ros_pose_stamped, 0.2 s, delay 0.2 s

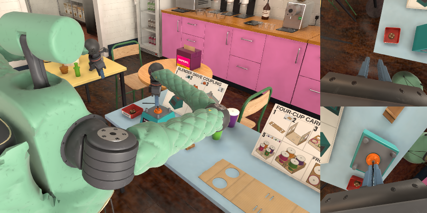R 774 217 183, 0 0 -100, -82 -57 0, 4. L 653 556 312, 29 14 -95, -17 -97 -20, 24. Base. Camera -211 -656 946, 65 56 -51, 65 -76 -1
right_pose: {position: {x: 0.7743, y: 0.2168, z: 0.1832}, orientation: {x: 0.886, y: -0.463, z: -0.001, w: 0.001}}
right_gripper: {position: 0.0045}
left_pose: {position: {x: 0.6535, y: 0.5558, z: 0.3124}, orientation: {x: -0.982, y: 0.097, z: -0.137, w: 0.086}}
left_gripper: {position: 0.0235}
base: {forward: 0.0000, left: 0.0000, turn_left: 0.000}

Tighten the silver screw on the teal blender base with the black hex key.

right_pose: {position: {x: 0.7726, y: 0.2123, z: 0.1822}, orientation: {x: 1.000, y: -0.025, z: 0.000, w: 0.002}}
right_gripper: {position: 0.0000}
left_pose: {position: {x: 0.6533, y: 0.5555, z: 0.3124}, orientation: {x: -0.982, y: 0.097, z: -0.133, w: 0.088}}
base: {forward: -0.0001, left: 0.0000, turn_left: 0.000}
